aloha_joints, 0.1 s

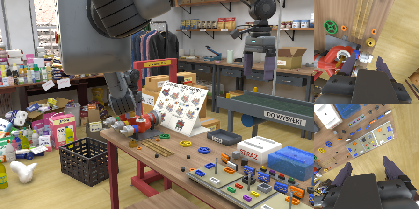R joints 115 14 -113 86 -76 26 160, 529 -78 453, 0 0 -100, 0 -100 0, 94. L joints 15 -7 78 105 -55 -110 -90, 255 546 169, 0 0 -100, -91 -41 0, 63. Torso joints 657. Base. Camera -109 -877 606, 32 91 -25, 94 -34 -2
[0.266, -0.117, 1.365, 1.839, -0.961, -1.919, -1.572, 0.67, 2.014, 0.252, -1.974, 1.503, -1.318, 0.448, 2.791, 1.00, 0.657, 0.000, 0.000, 0.000]

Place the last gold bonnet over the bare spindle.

[0.125, -0.117, 1.267, 1.748, -0.981, -1.755, -1.437, 0.67, 2.014, 0.253, -1.973, 1.503, -1.317, 0.447, 2.791, 1.00, 0.657, 0.000, 0.000, 0.000]
